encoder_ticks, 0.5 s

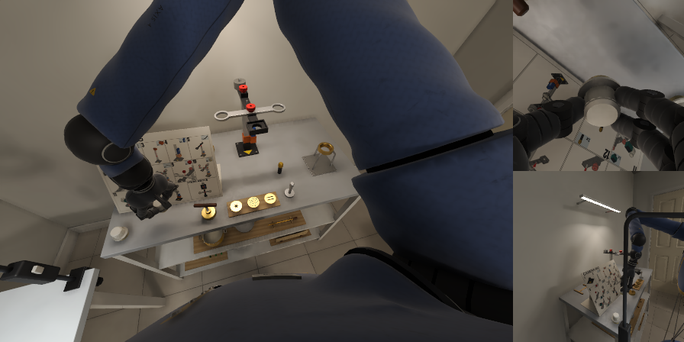R joints 118 -7 -111 125 -55 -9 91, 482 253 122, 25 20 -95, -64 77 0, 25, tips 0 -23 175, 15 25 177, -15 24 178. Torso joints 631. Base. Camera 129 -17 660, 61 -14 -78, -22 -98 0
3385,1964,790,3468,1417,1943,3078,25,0,-23,175,15,25,177,-15,24,178,631,0,0,2048

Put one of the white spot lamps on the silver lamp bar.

3458,2110,823,3538,1406,2033,3036,10,0,0,165,15,8,171,-15,2,170,630,0,0,2048
